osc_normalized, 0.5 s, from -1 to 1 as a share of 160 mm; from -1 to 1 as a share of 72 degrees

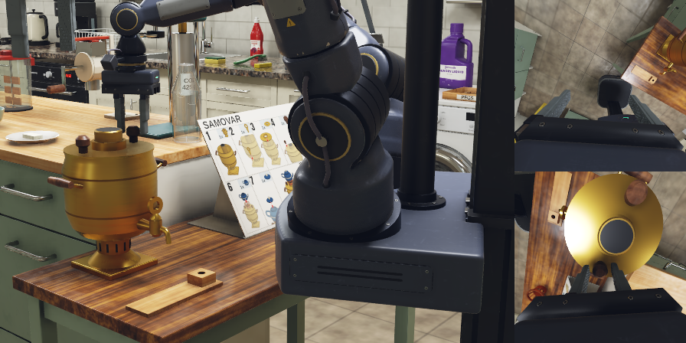R 576 -269 1006, 0 0 -100, 100 4 0, 40. L 461 243 1214, 0 0 -100, 0 -100 0, 110. Base. Camera -104 1183 1289, 26 -94 -23, -96 -27 0

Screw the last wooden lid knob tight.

[-0.001, 0.001, -0.003, -0.006, -0.005, 0.777, 0.28, 0.000, 0.000, 0.000, 0.000, 0.000, 0.000, -1.00, 0.000, 0.000, 0.000]
